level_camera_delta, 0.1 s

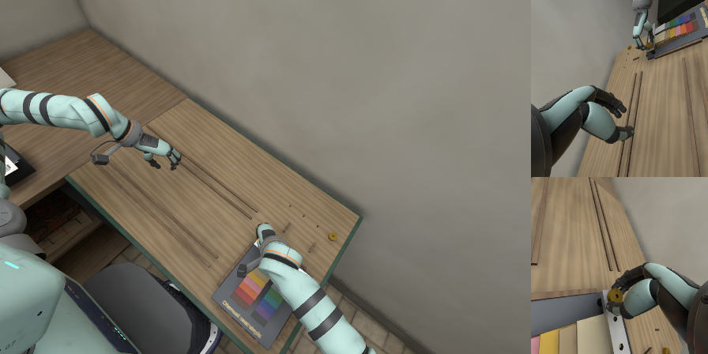R 67 678 191, 0 100 -2, -8 2 100, 19, tips 12 25 104, 20 55 105, 5 57 105. L -212 578 367, 0 100 0, -99 0 -12, 25, tips 13 -21 104, 20 -58 105, 5 -58 105. Base. Camera 1599, 10 85 51, 99 -11 0

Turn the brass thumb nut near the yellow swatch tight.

R500500501501555499485t501513496i499493498m500493497 L500500500500500500501t500500500m500500500 B500500500
